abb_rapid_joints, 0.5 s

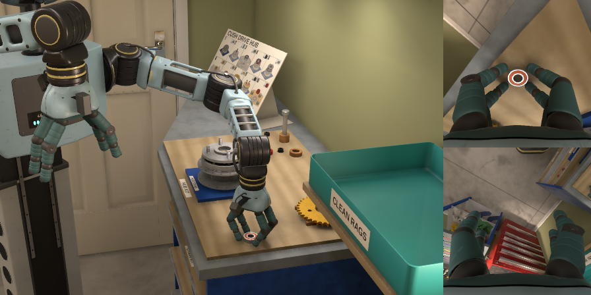R joints 132 17 -126 49 -47 102 114, 561 -192 372, 0 0 -100, 0 100 0, 112, tips 19 -66 131, 19 66 131, -19 66 131, -19 -66 131. L joints 73 41 -81 77 -102 84 -129, 551 244 25, 0 0 -100, -96 -27 0, 28, tips 19 22 131, 19 -22 131, -19 -23 130, -19 22 131. Torso joints 716. Base. Camera 1361 -612 785, -66 62 -41, 68 73 0
T_ROB_R: MoveAbsJ [132.2,16.8,-126.0,49.5,-46.9,101.8,114.1], vmax, fine, tool0;
T_ROB_R: g_MoveTo 111.7;
T_ROB_R: Set_thumb [18.6,-65.9,131.2];
T_ROB_R: Set_index [18.6,65.7,131.2];
T_ROB_R: Set_middle [-18.6,65.7,131.2];
T_ROB_R: Set_ring [-18.6,-65.7,131.2];
T_ROB_L: MoveAbsJ [72.5,41.5,-80.9,77.4,-102.4,84.4,-129.0], vmax, fine, tool0;
T_ROB_L: g_MoveTo 28.1;
T_ROB_L: Set_thumb [18.5,22.2,130.7];
T_ROB_L: Set_index [18.6,-22.2,130.6];
T_ROB_L: Set_middle [-18.6,-23.0,130.3];
T_ROB_L: Set_ring [-18.6,21.8,130.6];
Set_torso [716.1];
Set_base [0.0,0.0,0.0];

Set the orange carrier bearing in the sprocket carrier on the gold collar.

T_ROB_R: MoveAbsJ [132.1,16.8,-126.0,49.3,-46.9,101.9,114.1], vmax, fine, tool0;
T_ROB_L: MoveAbsJ [72.4,41.5,-80.9,77.3,-102.4,84.3,-129.1], vmax, fine, tool0;
T_ROB_L: g_MoveTo 24.2;
T_ROB_L: Set_thumb [18.5,18.0,131.1];
T_ROB_L: Set_index [18.6,-18.1,131.2];
T_ROB_L: Set_middle [-18.6,-18.1,131.2];
T_ROB_L: Set_ring [-18.6,17.3,131.1];
